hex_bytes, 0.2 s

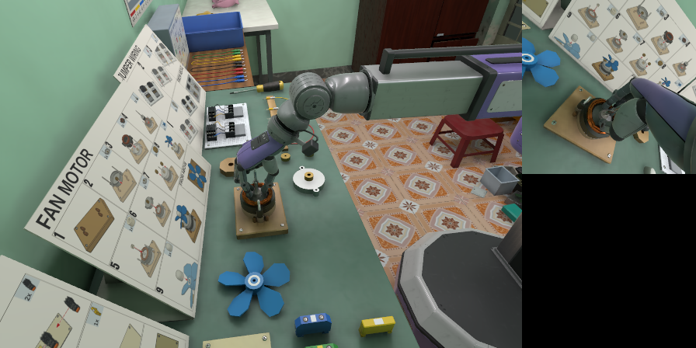R -40 469 498, 0 100 0, -99 0 -10, 16, tips 15 33 122, 24 66 123, 6 61 122, -7 29 65, -17 31 57. Base. Camera 538, -4 65 76, 100 7 0

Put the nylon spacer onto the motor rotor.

8048007E0800800800D0C8008008008007F1800800800800800800800800800800800800800
